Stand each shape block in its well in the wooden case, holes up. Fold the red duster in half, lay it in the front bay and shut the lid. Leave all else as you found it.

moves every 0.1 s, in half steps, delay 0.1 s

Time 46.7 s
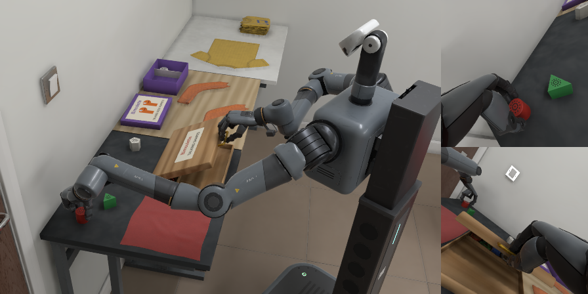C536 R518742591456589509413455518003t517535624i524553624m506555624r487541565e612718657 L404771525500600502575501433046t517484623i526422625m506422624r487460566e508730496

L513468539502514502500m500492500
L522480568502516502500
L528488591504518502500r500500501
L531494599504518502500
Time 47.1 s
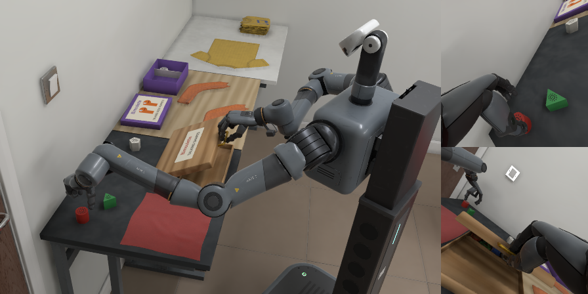C536 R518742591456589509413455518003t517535624i524553624m506555624r487541565e612718657 L408765536499600504567504426061t517492624i527415625m506414624r487460566e508732499

L529494603504516502500
L529498603502516500500
L527498603502518502500
L527498601504518502500
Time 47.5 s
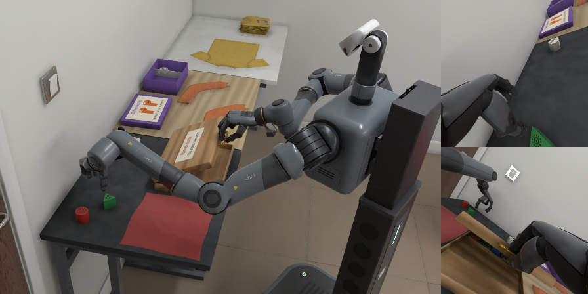C536 R518742591456589509413455518003t517535624i524553624m506555624r487541565e612718657 L414764559498600506557506418062t517492623i527415625m506414624r487460567e508734507

L529496601504518502500
L529496603504518500500
L527496601504518500500
L529496601504518502500
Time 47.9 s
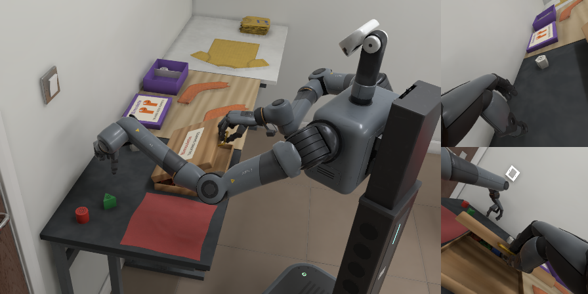C536 R518742591456589509413455518003t517535624i524553624m506555624r487541565e612718657 L420763581498600509545509411062t517492623i527414625m506414624r487460567e508732518

L531496601504516502500
L531498601504516502500
L531500599506516503500
L532502595506516503500
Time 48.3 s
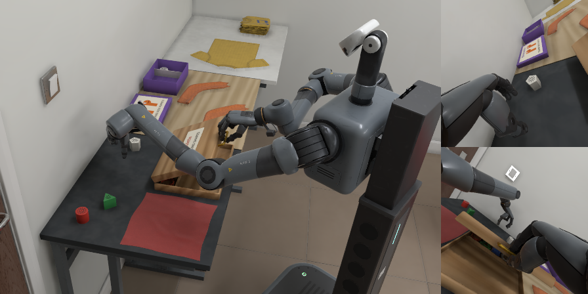C536 R518742591456589509413455518003t517535624i524553624m506555624r487541565e612718657 L427763604498599512533512406062t517492623i527414625m506414624r487460567e508729530

L528506587506514503500
L522510566506512505500
L516514546506512505500
L508510523
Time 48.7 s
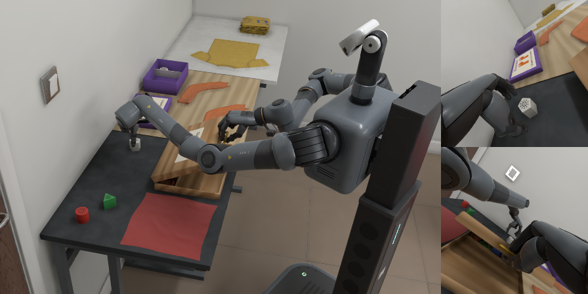C536 R518742591456589509413455518003t517535624i524553624m506555624r487541565e612718657 L433765621497599516523516404062t517492623i527414625m506414624r487460567e509724540

hold
hold
hold
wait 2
L498516502
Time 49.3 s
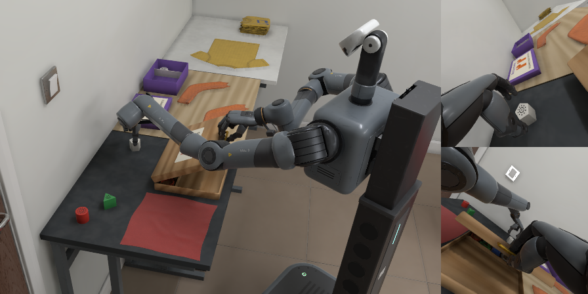C536 R518742591456589509413455518003t517535624i524553624m506555624r487541565e612718657 L433765623497599517521517404062t517492623i527414625m506414624r487460567e509724540

L498532504t500497500i500501500m500503500
L497538506i500499500m500501500
L499534506t500492500i500502500m500503500r500500498
L500520504t500499500i500499500m500501500r500499500
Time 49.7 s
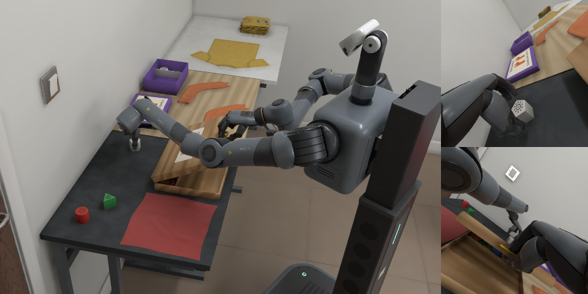C536 R518742591456589509413455518003t517535624i524553624m506555624r487541565e612718657 L432772624497599517521517404059t517490624i527414625m506415624r487460567e510722543

Lt500494500i500503500m500504500r500500499
Lt500503500i500502500m500501500r500500501
Lt500499500i500501500m500502500
Lt500496500i500504500m500505500
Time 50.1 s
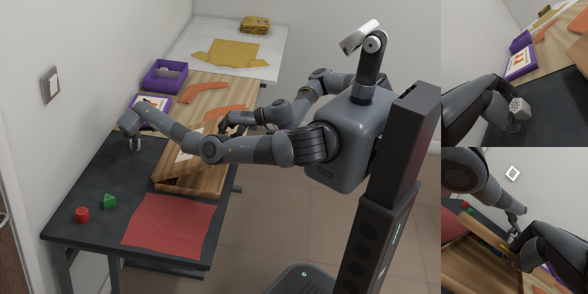C536 R518742591456589509413455518003t517535624i524553624m506555624r487541565e612718657 L432774624497599517521517404053t517487624i527417625m506418625r487460566e510722544

Lt500496500
Lt500496500i500504500m500505500
Lt500497500i500505500m500505500
Lt500497500i500505500m500505500
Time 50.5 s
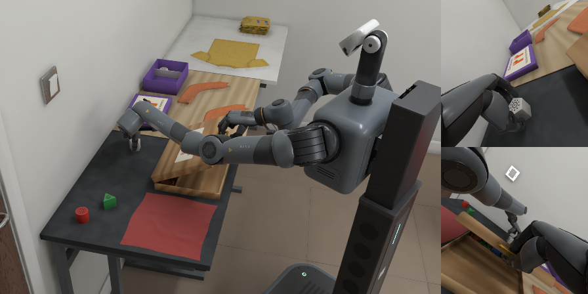C536 R518742591456589509413455518003t517535624i524553624m506555624r487541565e612718657 L432774624497599517521517404043t517482624i526422625m506425625r487460567e510722544

Lt500497500i499506500m500505500
Lt500496500i499507500m500505500
Lt500496500i499507500m500505500
Lt500501500i500502499m500505500
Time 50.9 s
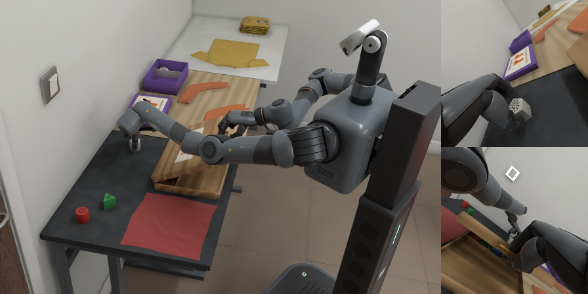C536 R518742591456589509413455518003t517535624i524553624m506555624r487541565e612718657 L432774624497599517521517404033t517479624i526428625m506431625r487460567e510722544

Lm500505500
Lm500505500
Lt500496500i500502500m500501500
Lt500489499i500504500m500502499r500500498
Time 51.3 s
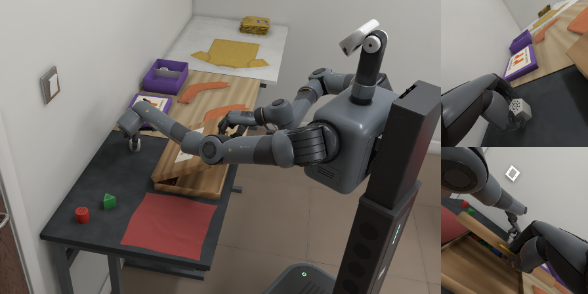C536 R518742591456589509413455518003t517535624i524553624m506555624r487541565e612718657 L432773624497599517521517404033t517481624i526429624m506435625r487460567e510722544

Lt501484497i499507499m500505498r500500497
Lt501486497m500506497r500500497
L500498500t501490498m500505498r500500497
L500486500r500500497
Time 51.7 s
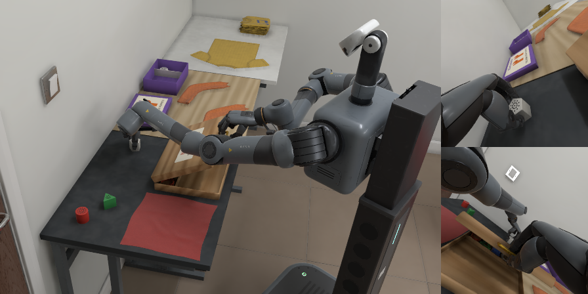C536 R518742591456589509413455518003t517535624i524553624m506555624r487541565e612718657 L432774624497599517521517404030t517478624i526429625m506435625r487460564e510722544

L500476500r500500497
L500480498i500506499r500500497
L502492500
Lr500499497
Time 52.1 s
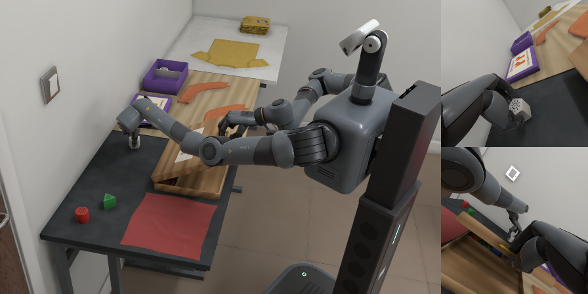C536 R518742591456589509413455518003t517535624i524553624m506555624r487541565e612718657 L432770624497599517521517404030t517479624i526429625m506435625r487460560e510722543

hold
hold
L500498500r500499499
L497492490498498498500
L492478473497494494500
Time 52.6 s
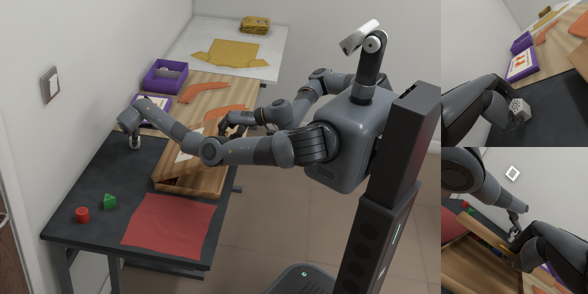C536 R518742591456589509413455518003t517535624i524553624m506555624r487541565e612718657 L432770624497599517521517404030t517479624i526429625m506435625r487458557e509722542

L488470451497490492500
L486472427497488492500
L490476411497486494500t501489498m500505498r500499499
L496480405498484496500t501487497i499507498
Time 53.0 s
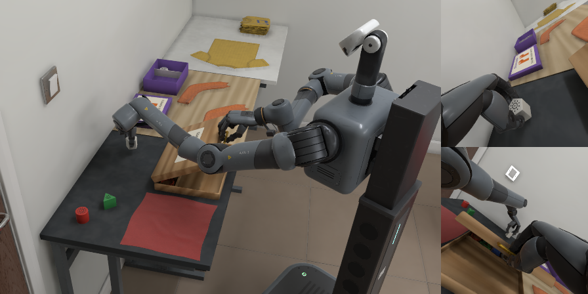C536 R518742591456589509413455518003t517535624i524553624m506555624r487541565e612718657 L430765614501599514528513405030t517479624i526429625m506435625r487458557e508726535

L505482404500484498500t501485497i499508498m500506497
L510484405500482500500m500507497e524552428
R492486501500500498500 L516488405500480502500
R477464506498500496500 L520490405500480502500t502485497m500506498
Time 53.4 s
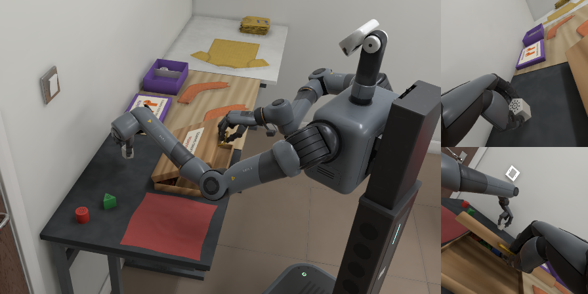C536 R518742591456589509413455518003t517535624i524553624m506555624r487541565e612718657 L431761593500599514540513409030t517478624i526429624m506435624r486457556e511737518

R457444508499500492500e464458497 L523490404500480504500
R441430513499502490500e451442492 L523490404502478504500
R430428514499500488500t500503499i500504500m500502500r500500502 L522490406502478502500
R424432515497500488500 L520490405500480502500
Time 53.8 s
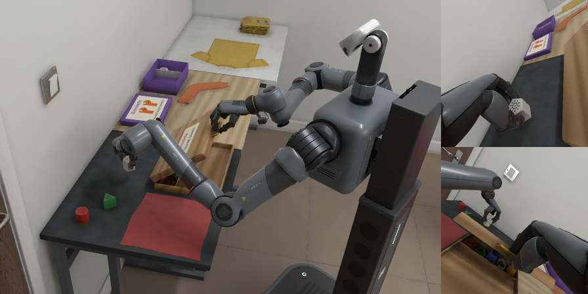C536 R509731593461592508410460519003t517534624i524553624m506555624r487541565e605710656 L436758572494599514554515417030t517478624i526429624m506435624r486457556e520747502

R418438517497500490500t500504499 L516490407500482502500
R414446518499500492500t500503500 L514490413500482502500
R408454520499500492500t500503500 L513492425500484500500
R406462520499500494500e448456457 L511494441500488500500
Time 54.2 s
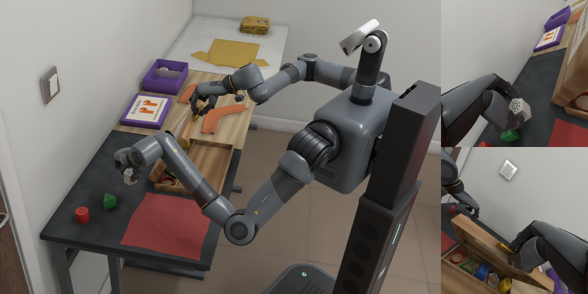C536 R492718597469595507407469519003t517537623i524557624m506556624r487541567e594700651 L439756551490599513565517426030t517478624i526429624m506435624r486457556e529751490

R404470522499500494500 L507496463
R402480521499500494500 L503498486498498500500t501490498i500505499m500504499
R406488522498500496500 L500500498
R418496519500500498500t500501500
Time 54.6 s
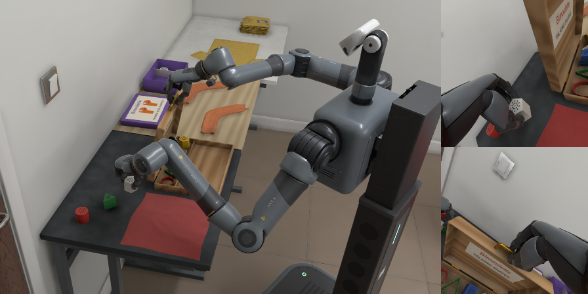C536 R470711601476597505405475519002t517538624i524557624m506557624r487541567e582691639 L441755542489599513569517430030t517479624i526429624m506435624r486457556e533752486

R434500514500502498500
R451502512t500501500i500499500m500499500
R461504511
R463506511502500500500
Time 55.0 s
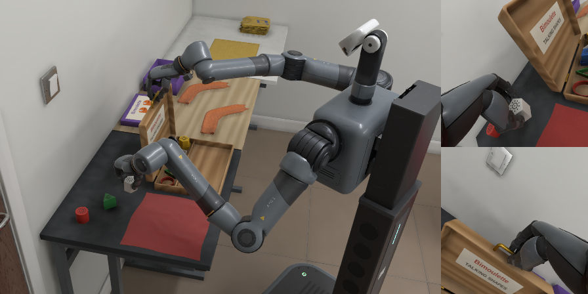C536 R454711604479598504404478520004t516537624i524557625m506557625r487541567e573687623 L441755542489599512569516430030t517479624i526429624m506435624r486457556e533752486

R471504507
R486502503t501502499
R498500502500500502500
Ri500499500
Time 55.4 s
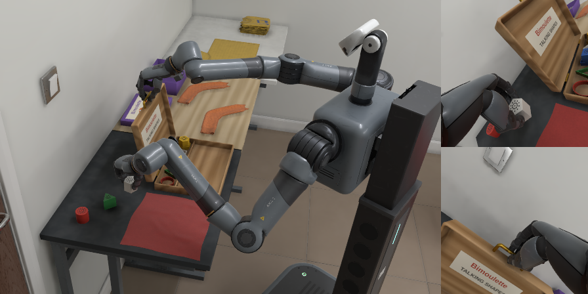C536 R449712606479598505404479520004t517537624i524557625m506557625r487541567e571686617 L441755542489599512569516430030t517479624i526429624m506435624r486457556e533752486

Rm500498499
Rt500502499
Rt500499499i500501500m500501499 L504498502502498500500
Rt500493499i501508500m500508500 L525494512502494502500
